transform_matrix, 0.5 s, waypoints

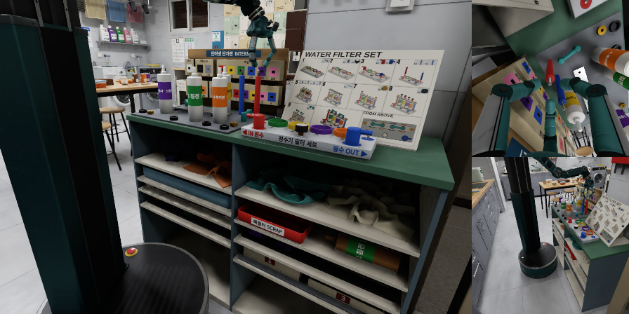R 398 445 978, 0 0 -100, -100 -8 0, 38, tips 0 -27 152, 23 14 152, -23 14 152. Base. Camera 384 -621 983, -6 94 -35, 100 7 2
matrix: 0.082 -0.997 0.000 0.398 -0.997 -0.082 -0.002 0.445 0.002 0.001 -1.000 0.978; gripper: 0.038; thumb: 0.000 -0.027 0.152; index: 0.023 0.014 0.152; middle: -0.023 0.014 0.152
base: 0.000 0.000 0.000

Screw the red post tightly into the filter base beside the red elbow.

matrix: 0.086 -0.996 0.000 0.399 -0.996 -0.086 0.002 0.445 -0.002 0.000 -1.000 0.935; thumb: 0.000 -0.026 0.152; index: 0.022 0.013 0.153; middle: -0.023 0.013 0.152
